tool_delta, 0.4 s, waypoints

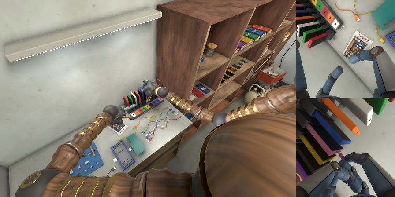R -59 827 899, -52 45 73, -23 -89 38, 0, tips 0 32 117, 10 0 176, 1 -8 151, -10 0 176. L -244 832 579, -10 86 49, 57 46 -68, 29, tips 0 25 162, 146 0 157, 0 -24 163, -146 0 158. Base. Camera 1020, -2 74 67, 100 3 0

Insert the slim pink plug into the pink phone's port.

R501490503500500500500t500502505i480500486m499487489r521499485 L500500500500500500501t500500500i500500500m500499500r501500501 B500501500
